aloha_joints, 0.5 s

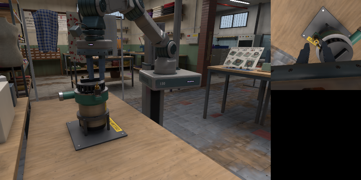R joints 61 53 31 58 -25 76 -1, 511 -480 248, -1 0 -100, -54 -84 1, 30. Torso joints 532. Base. Camera 1102 -508 355, -93 26 -27, 28 96 -1
[1.058, 0.918, 0.535, 1.008, -0.441, 1.319, -0.025, 0.27, 0.532, 0.000, 0.000, 0.000]

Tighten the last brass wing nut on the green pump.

[1.059, 0.928, 0.522, 1.034, -0.440, 1.283, 0.004, 0.27, 0.532, 0.000, 0.000, 0.000]
